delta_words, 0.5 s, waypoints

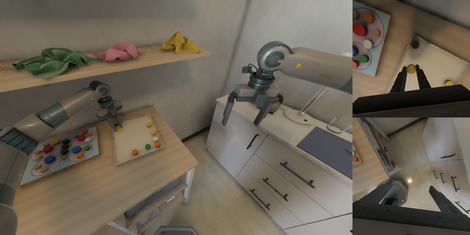R 277 345 372, 0 100 0, 100 0 -1, 128. L -363 520 513, 0 100 0, 51 0 86, 30. Base. Camera 585, 0 65 76, 100 0 0

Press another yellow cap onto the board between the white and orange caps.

R down 1 away 1 L left 130 near 10 ccw 29 close 30 B500500500
